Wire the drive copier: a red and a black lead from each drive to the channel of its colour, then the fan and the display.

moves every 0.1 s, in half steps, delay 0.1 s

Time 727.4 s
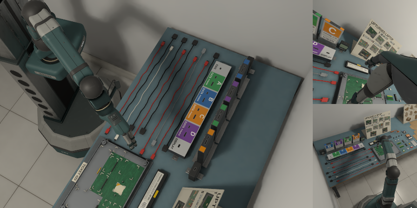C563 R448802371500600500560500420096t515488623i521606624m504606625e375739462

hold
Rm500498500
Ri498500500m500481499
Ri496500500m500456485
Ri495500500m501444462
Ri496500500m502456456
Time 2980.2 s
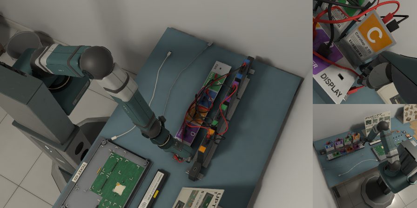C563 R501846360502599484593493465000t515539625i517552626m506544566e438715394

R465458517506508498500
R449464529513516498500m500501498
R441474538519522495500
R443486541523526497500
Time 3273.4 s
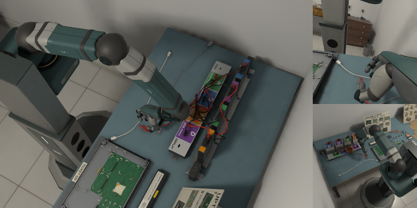C563 R462838394466590473439500579017t517523607i517568608m507543574e449722408

R500498500487512499500t501502500
R502496499478522497500t500501499i500496499
R500494497474526494500t500501500i500499500
R499494498472526493500
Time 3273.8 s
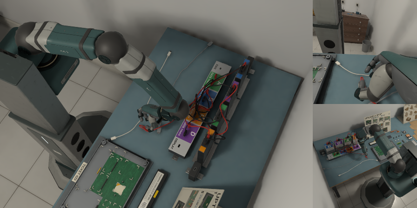C563 R462837394463587466449512585013t517526606i517566607m507543574e448719409

R500492500474528492500i500502500
R500494500475528493500
R500494500477528492500
R500494500477528492500
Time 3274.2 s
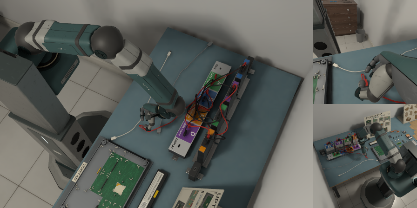C563 R462836394460582458469531590013t517527607i517568607m507543574e447714410

R500492500477530492500
R500494500479530491500
R500494500479530491500
R498494501481532491500
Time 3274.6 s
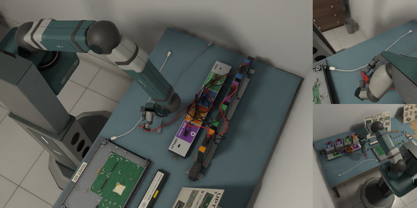C563 R462834394455577454492547588013t517527607i517568607m507543574e445708411

R497494500481532491500
R499494498482532489500
R499494498483532487500
R500494500485532489500
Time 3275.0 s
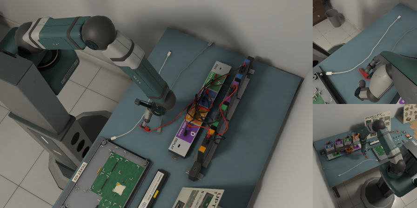C563 R461833394450574456516558580013t517527607i517568607m507543574e442703411

R500494500485532489500
R499494498486532488500
R497494500486532488500
R498494501488534487500
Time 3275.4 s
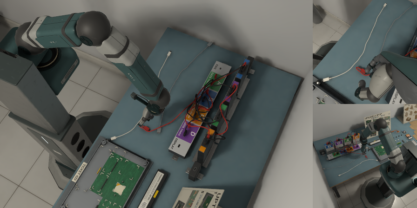C563 R461831394446574460539564566013t517527607i517568607m507543574e439699411

R500496500488534487500
R500496500489534485500
R498498501489532485500
R498498501491532484500
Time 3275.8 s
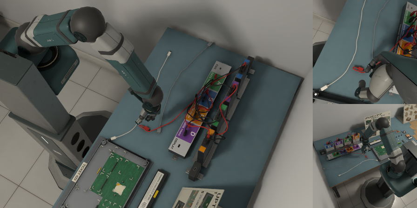C563 R461831395445577468560563548013t517527607i517568607m507543574e436695412

R498498501491534484500
R500498500494534485500
R500498500494534485500
R497498500494534485500
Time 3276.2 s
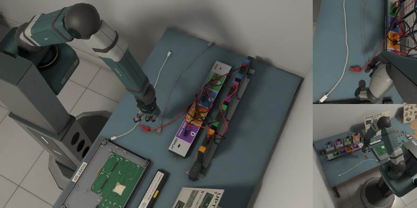C563 R461831395447582477577558527013t517527607i517568607m507543574e433691412

R497498500495534484500
R498496501495534484500
R498498501497534482500
R500498500497532482500
